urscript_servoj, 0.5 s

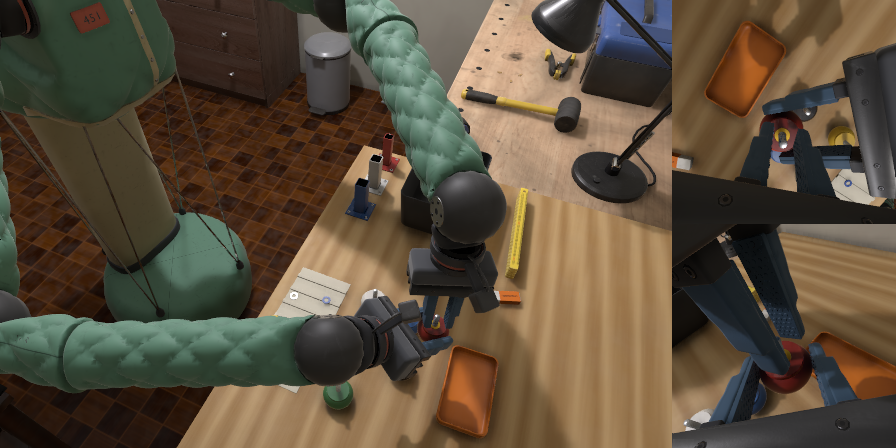R joints 56 39 -51 79 -82 49 -44, 999 -204 120, 43 75 -50, 87 -50 1, 48. L joints 91 -4 -99 43 101 -76 -14, 1004 -204 154, 6 -16 -99, -86 -50 3, 21. Torso joints 692. Camera 1058 -591 779, -34 56 -75, 86 52 0
servoj([0.9733, 0.6863, -0.8882, 1.3808, -1.4361, 0.8558, -0.7631]) # right
rq_move(143) # right
servoj([1.5960, -0.0694, -1.7208, 0.7472, 1.7634, -1.3219, -0.2442]) # left
rq_move(206) # left
set_torso([0.692])

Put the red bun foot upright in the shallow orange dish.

servoj([0.9813, 0.6197, -0.8759, 1.2080, -1.4099, 0.8568, -0.8788]) # right
rq_move(161) # right
servoj([1.5873, -0.0221, -1.6506, 0.7560, 1.8104, -1.3055, -0.4353]) # left
set_torso([0.691])
